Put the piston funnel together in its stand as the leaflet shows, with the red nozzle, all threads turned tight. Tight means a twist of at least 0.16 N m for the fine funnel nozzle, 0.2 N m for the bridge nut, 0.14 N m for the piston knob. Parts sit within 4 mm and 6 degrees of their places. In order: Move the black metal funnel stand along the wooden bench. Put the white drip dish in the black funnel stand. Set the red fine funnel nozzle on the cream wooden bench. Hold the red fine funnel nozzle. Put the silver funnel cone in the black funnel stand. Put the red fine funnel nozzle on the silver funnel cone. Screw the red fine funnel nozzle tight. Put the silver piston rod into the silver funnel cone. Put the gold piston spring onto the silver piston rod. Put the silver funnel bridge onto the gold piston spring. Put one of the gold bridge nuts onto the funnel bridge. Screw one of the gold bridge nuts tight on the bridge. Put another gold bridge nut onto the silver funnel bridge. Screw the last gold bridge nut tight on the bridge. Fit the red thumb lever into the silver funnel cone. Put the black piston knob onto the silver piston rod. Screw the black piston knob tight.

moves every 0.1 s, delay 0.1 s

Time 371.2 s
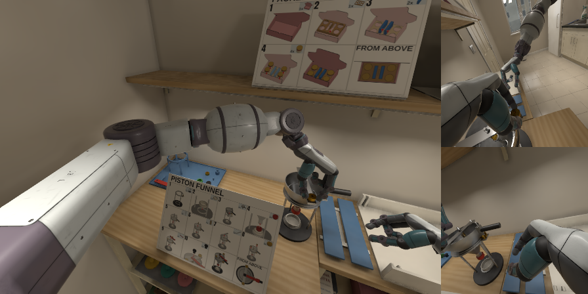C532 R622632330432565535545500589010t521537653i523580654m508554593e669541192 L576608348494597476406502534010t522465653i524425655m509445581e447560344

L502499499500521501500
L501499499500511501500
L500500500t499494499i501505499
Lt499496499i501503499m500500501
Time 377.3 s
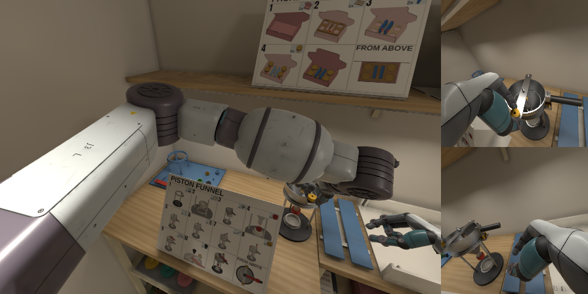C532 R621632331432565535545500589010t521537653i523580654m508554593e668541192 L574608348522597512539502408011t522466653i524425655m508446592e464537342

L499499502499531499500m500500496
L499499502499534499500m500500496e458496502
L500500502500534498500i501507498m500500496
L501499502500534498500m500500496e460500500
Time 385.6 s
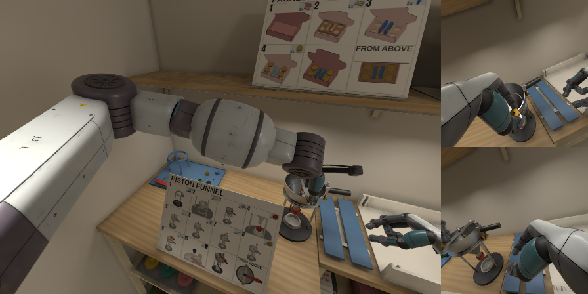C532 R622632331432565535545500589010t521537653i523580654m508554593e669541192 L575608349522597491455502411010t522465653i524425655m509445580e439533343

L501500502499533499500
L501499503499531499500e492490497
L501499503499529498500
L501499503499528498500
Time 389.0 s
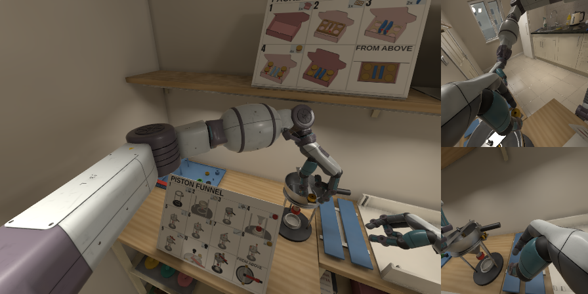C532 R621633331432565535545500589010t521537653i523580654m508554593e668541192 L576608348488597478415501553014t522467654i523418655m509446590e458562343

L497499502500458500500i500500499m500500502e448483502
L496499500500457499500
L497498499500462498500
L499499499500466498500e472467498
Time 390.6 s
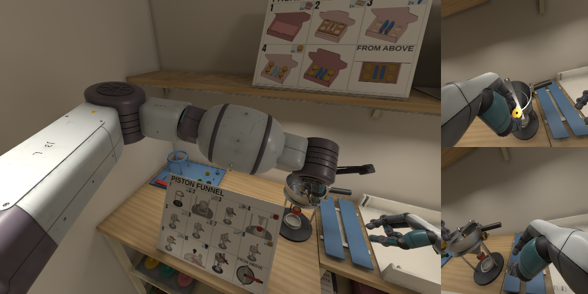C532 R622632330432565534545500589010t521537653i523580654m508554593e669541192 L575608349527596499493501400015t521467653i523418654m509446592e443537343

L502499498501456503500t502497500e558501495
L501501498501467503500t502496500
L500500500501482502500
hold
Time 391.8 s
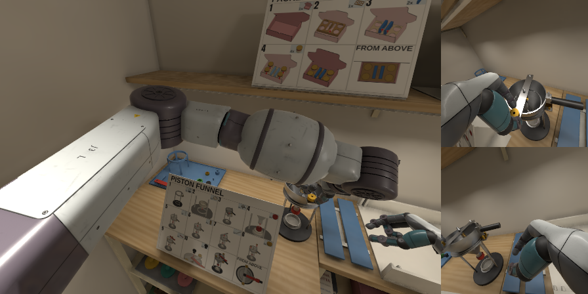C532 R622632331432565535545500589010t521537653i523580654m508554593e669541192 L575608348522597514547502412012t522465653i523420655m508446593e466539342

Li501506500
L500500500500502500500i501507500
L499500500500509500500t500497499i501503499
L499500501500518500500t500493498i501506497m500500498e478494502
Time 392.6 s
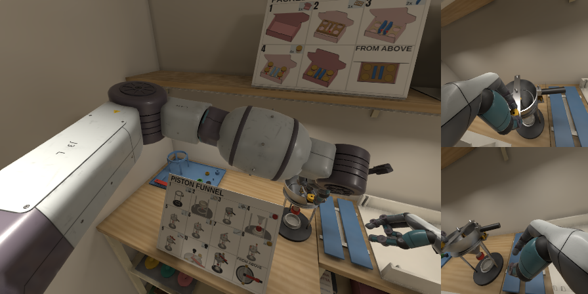C532 R622633331432565535545500589010t521537653i523580654m508554593e669541192 L575608349524597505509502400007t523464653i524425655m509447589e455537343

L499499503499534499500i501508498m500500496
L499499503499534498500m500500496e462501499
L499500503499534498500
L499499503500534498500m500500496
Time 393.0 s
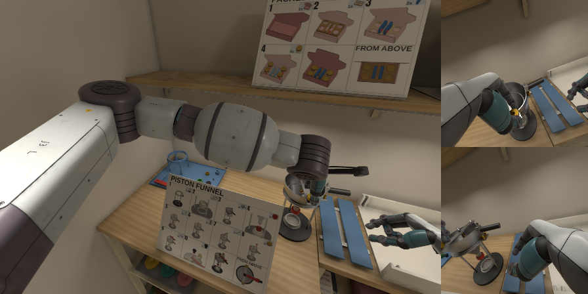C532 R622632331432565535545500589010t521537653i523580654m508554593e669541192 L575608348523597492462502407008t523464653i524425655m509446584e440537343

L500499504499534499500e478499497
L500500504499533499500m500500496e485496498
L500499504499531498500e492491498
L500500503499529498500m500499498e496498500
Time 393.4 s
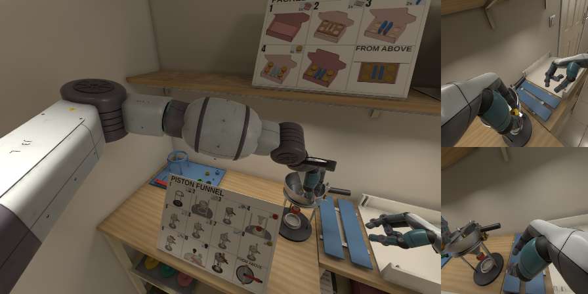C532 R622632331432565535545500589010t521537653i523580654m508554593e669541192 L575609349516597483425501434008t523464653i524425655m509446580e433536343

L501498504500528498500
L502500504500528499500e501531503
L501500503499529499500e506542503
L502500503499531499500
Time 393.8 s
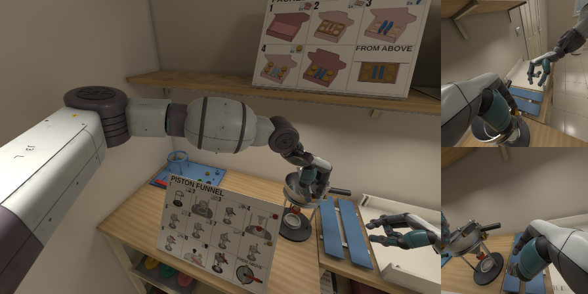C532 R622632331432565535545500589010t521537653i523580654m508554593e669541193 L576608348509597477405502469008t523464653i524425655m509445579e432539343

L502500503499533499500
L503500502499534500500
L503500502499534500500e535524501
L503500501500534500500
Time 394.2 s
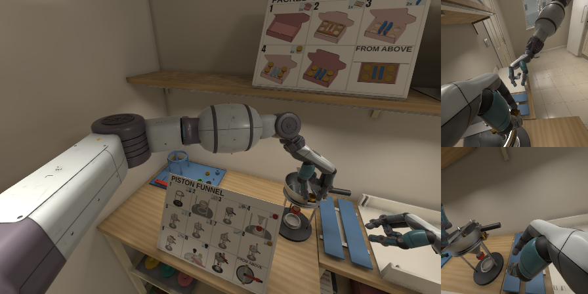C532 R622633331432565535545500589010t521537653i523580654m508554593e669541193 L576608348498597475401502514008t524464653i524425655m509445579e440556344

L503500501500533500500
L503500501500529500500e540506498
L502500501499523500500
L502500501500513500500
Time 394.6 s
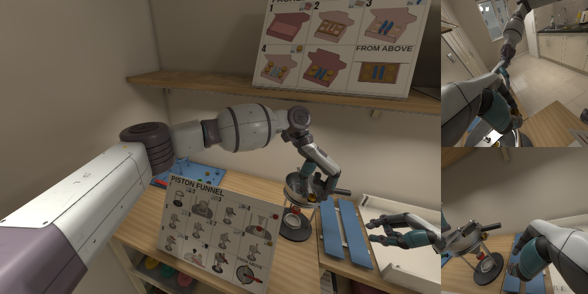C532 R622632331432565535545500589010t521537653i523580654m508554593e669541192 L576608348488597478416502554008t524464653i524425655m509445579e455561343

L501500501500505501500t496491497m500499500
L500500502
hold
hold
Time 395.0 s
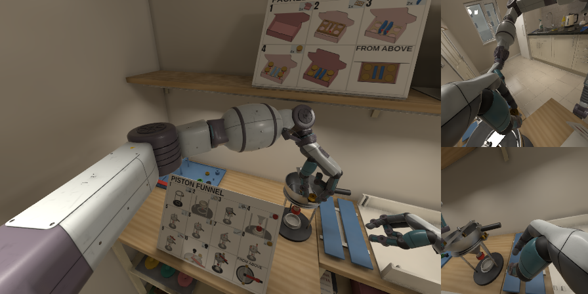C532 R622632331432565535545500589010t521537653i523580654m508554593e669541192 L576608348486597479420502560008t523463653i524425655m509445579e459561343

Lt499494499i501506499
Lt500499500i500501500
Lt500501500i500499500
hold
Lt500501500
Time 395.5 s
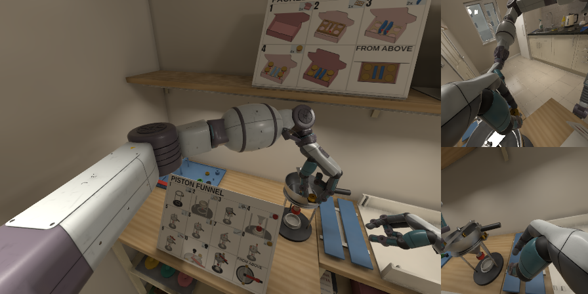C532 R622632331432565535545500589010t521537653i523580654m508554593e669541192 L576608348486597479420502560011t523465653i524423655m509444579e459561343

Li500500499
Lt499502500i499498500
Lt499503499i499498499
hold
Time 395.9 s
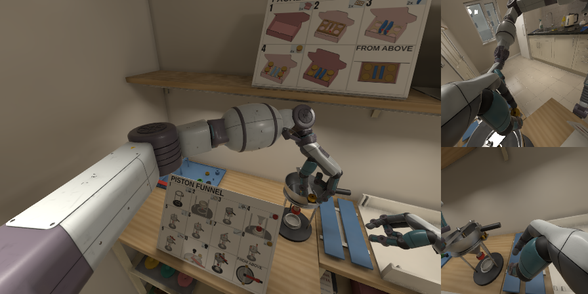C532 R622632331432565535545500589010t521537653i523580654m508554593e669541192 L576608348486597479420502560013t523466653i523421655m509444579e460561343

Lt500501500
Lt500498500m500500501
Li500498501m500502505
L501500500500496500500t499498500m500501508
L501500502500483500500m500501505e479496502
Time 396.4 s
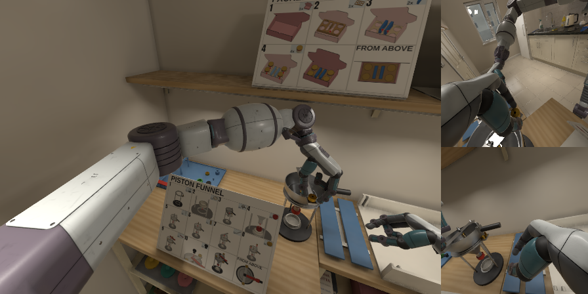C532 R622632331432565535545500589010t521537653i523580654m508554593e669541192 L576608348486597479420502560014t523466653i523419655m509446582e460561343

L500500503500470500500m500500503
L498499503500461500500t499498500m500500503
L497500501500457500500e450479501
L497500501500459499500m500500503
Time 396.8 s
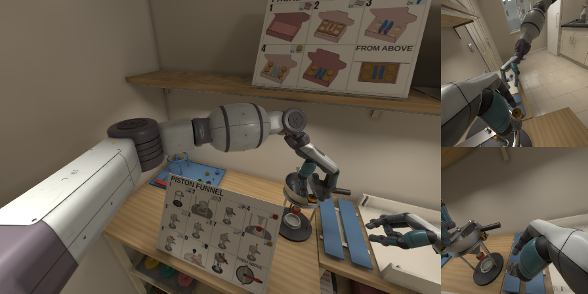C532 R622632331432565535545500589010t521537653i523580654m508554593e669541192 L577608349495597475402500521014t521466653i523418655m509446587e448558344

L498499500501464498500m500500503
L499501499500468499500e477462497
L499500499500470499500
L498500499500471500500e491465496
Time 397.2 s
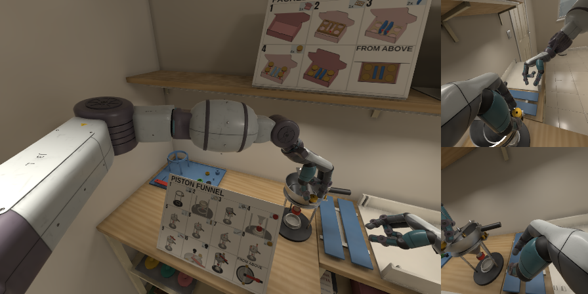C532 R622632331432565535545500589010t521537653i523580654m508554593e669541192 L576608350508597476404501471014t520466653i523418655m509446591e435545344

L498501498501472500500e496478498
L499500498501472500500t502498500
L499500499501469500500
L499500500501467501500
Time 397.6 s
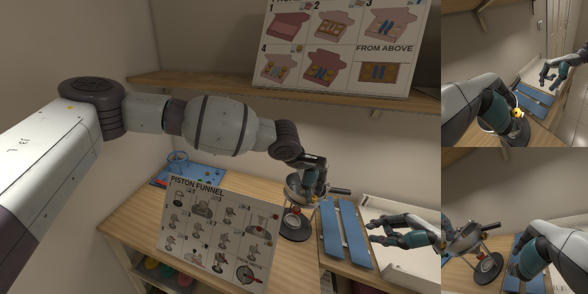C532 R622632330432565534545500589010t521537653i523580654m508554593e669541192 L576608349517597481423501436014t521466653i523418655m509446591e432535342

L499500499501465501500
L500501498501460501500t502497500e527499502
L501501498501454501500
L501500498501450502500e553495500
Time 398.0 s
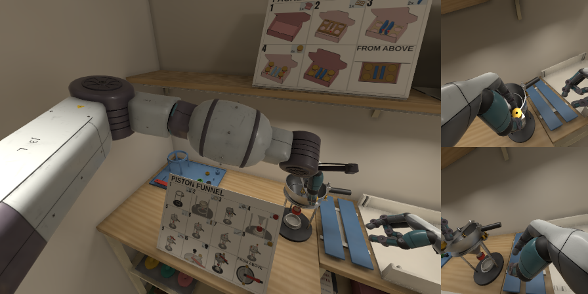C532 R622632331432565535545500589010t521537653i523580654m508554593e669541192 L575608349525596492465501406015t520467654i523418655m509446591e438534343

L502501498501449502500
L502500498501453502500t503495499e561500496
L502502498501459503500
L500500500501473503500
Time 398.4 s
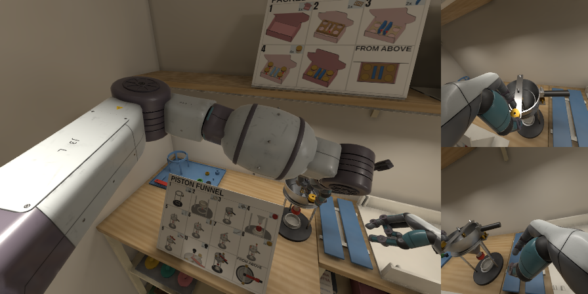C532 R621633331432565535545500589010t521537653i523580654m508554593e669541193 L575608349525596508531500405014t522466654i523418655m509446591e457535343

L500500500501488502500
hold
hold
Lt500498500
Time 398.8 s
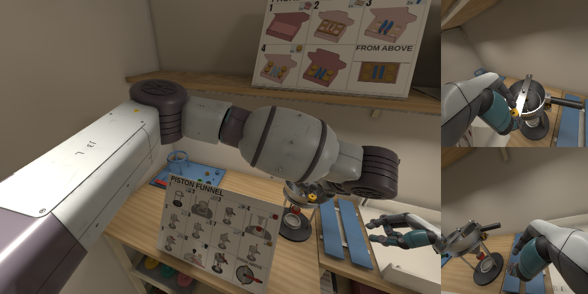C532 R622632331432565535545500589010t521537653i523580654m508554593e669541192 L575608349522597513547501412012t523465653i523418655m509446591e467536341

Lt499498500
L500500500t498500500i500504500m500500502
L498500500t498501500i500507500
L496500499
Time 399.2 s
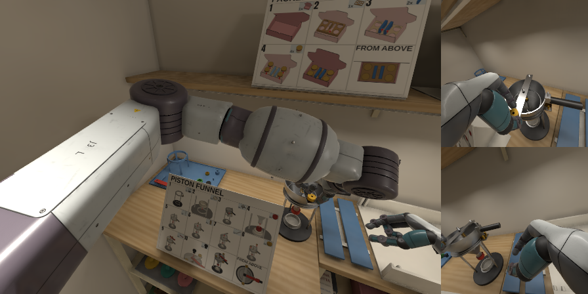C532 R622632331432565535545500589010t521537653i523580654m508554593e669541192 L575608349522597513547502412011t522464653i523420655m509446592e467536341

Li501507500
Lt500497499i501503499
Lt500492499i501506498m500500498
L500501500500503500500t500488498i501509497m500501496
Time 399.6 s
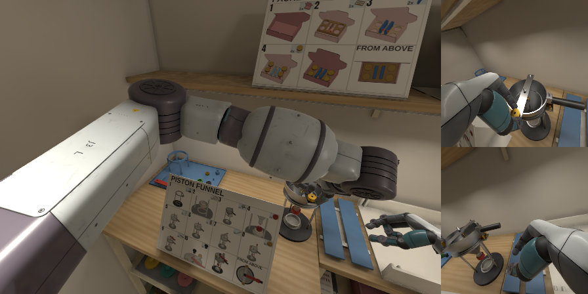C532 R622632331432565535545500589010t521537653i523580654m508554593e669541192 L574608348522597513547502412011t522466653i524424656m509446593e466536341

L500500500500512500500i501510497e487494501
L499500501500521500500m500500496
L499500502500528500500m500500496
L499500502500532499500t501491497m500500496e460497503
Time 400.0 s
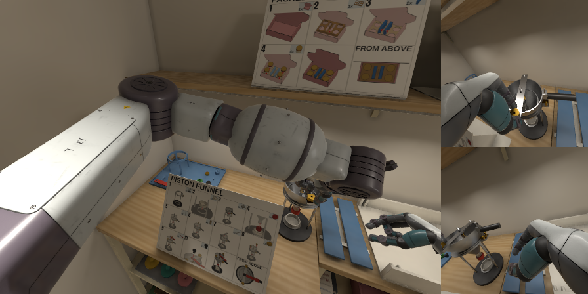C532 R622632331432565535545500589010t521537653i523580654m508554593e669541192 L575608349523597509528502404008t522464654i524424655m509447588e462534342

L499500502500534499500m500500496
L500500503499534499500e458499501
L500500502499534499500m500500496
L500499502499534498500e463502499
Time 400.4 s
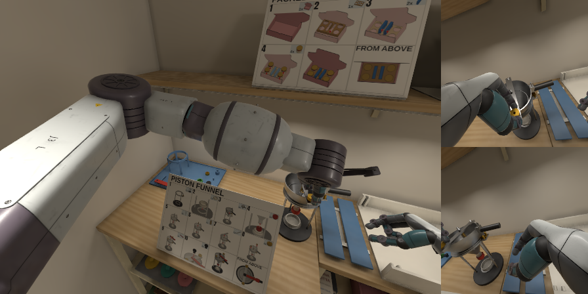C532 R622632331432565535545500589010t521537653i523580654m508554593e669541192 L575609349524597497482502402009t522464653i524424655m509446583e447533343

L500499502499534498500
L500499502499534498500m500499498e474500498
L501499502499534498500
L501499502499533499500
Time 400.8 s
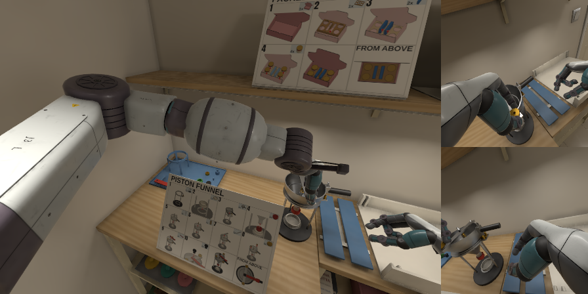C532 R622632331432565535545500589010t521537653i523580654m508554593e669541192 L575609349520597486439501421009t523464653i524424655m509446580e435533342

L501499502500530499500m500498499e495493498
L501499502500528498500
L502498502499527498500
L502500502499527499500e499545505
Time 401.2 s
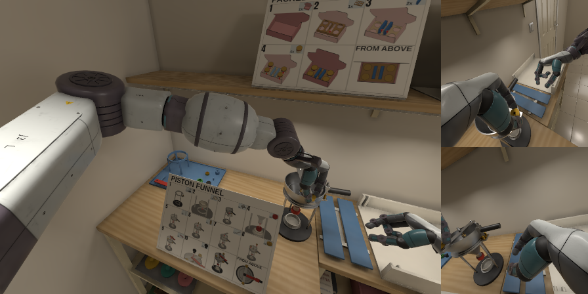C532 R622632331432565535545500589010t521537653i523580654m508554593e669541193 L575609349513597480412502453010t523464653i524424655m509444579e432532342

L502499502499528499500e504557505
L501501501499530500500
L502499501499533500500
L503499500499534500500
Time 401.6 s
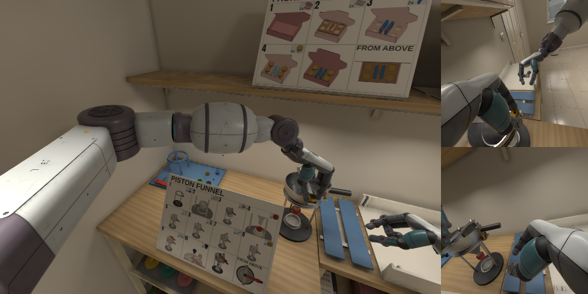C532 R622632330432565535545500589010t521537653i523580654m508554593e669541192 L576608348504597476400502491010t523464653i524424655m509444579e435550343

L502500500499534499500
L502500500499534500500t498490498e539515499
L502500500500533500500
L503499500500529500500
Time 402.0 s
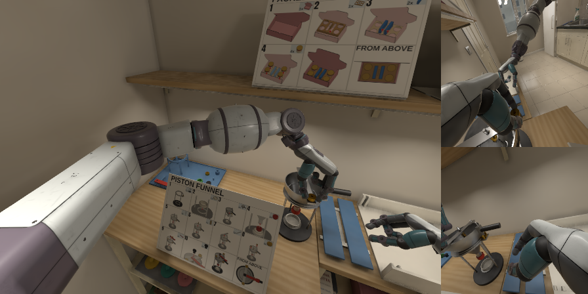C532 R622632331432565535545500589010t521537653i523580654m508554593e669541192 L576609348493597476408502538010t523464653i524424655m509444579e447561344

L502500500499522501500
L501500500500512501500
hold
hold
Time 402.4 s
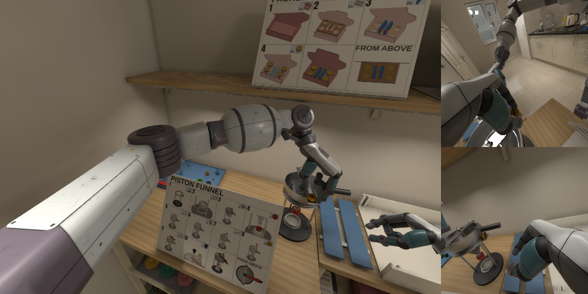C532 R621632331432565535545500589010t521537653i523580654m508554593e669541192 L576609348487597479420502560010t523464653i524424655m509444579e459563343

Lt498492498i501509497
Lt500497499i501504499
Lt501500500i500499500
Lt500501500
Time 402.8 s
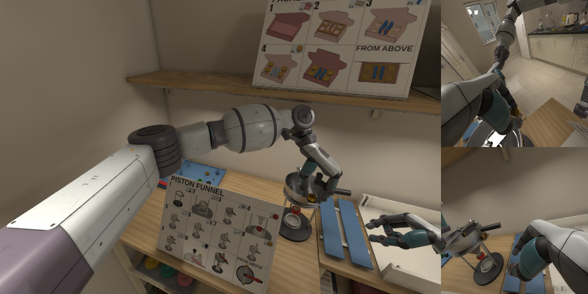C532 R622632331432565535545500589010t521537653i523580654m508554593e669541192 L576609348487597479420502560011t523465653i524424655m509444579e459562343

Lt500501500
Li500499500
Lt500502500i500498500
Lt499503500i499497500
hold
